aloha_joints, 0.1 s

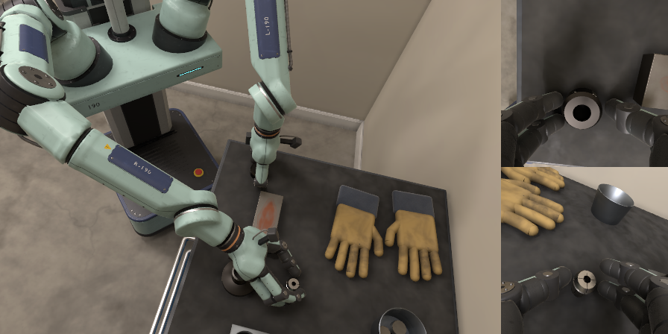R joints 5 67 26 69 114 -8 -91, 898 27 37, 66 49 -57, 72 -64 28, 34, tips 0 -28 175, 15 28 177, -15 28 177. L joints -24 44 -17 97 -25 53 151, 609 126 21, 0 0 -100, 83 -56 0, 51, tips 0 37 176, 15 -36 177, -15 -37 177. Torso joints 528. Camera 978 -207 816, -41 34 -85, 53 85 8
[-0.415, 0.766, -0.296, 1.687, -0.445, 0.920, 2.640, 0.34, 0.000, 0.037, 0.176, 0.015, -0.036, 0.177, -0.015, -0.037, 0.177, 0.095, 1.175, 0.461, 1.208, 1.984, -0.137, -1.594, 0.22, 0.000, -0.028, 0.175, 0.015, 0.028, 0.177, -0.015, 0.028, 0.177, 0.528]

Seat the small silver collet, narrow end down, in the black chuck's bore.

[-0.414, 0.766, -0.296, 1.690, -0.444, 0.915, 2.642, 0.35, 0.000, 0.036, 0.177, 0.015, -0.036, 0.178, -0.015, -0.037, 0.178, 0.095, 1.176, 0.462, 1.207, 1.985, -0.139, -1.594, 0.23, 0.000, -0.030, 0.177, 0.015, 0.028, 0.178, -0.015, 0.028, 0.178, 0.528]
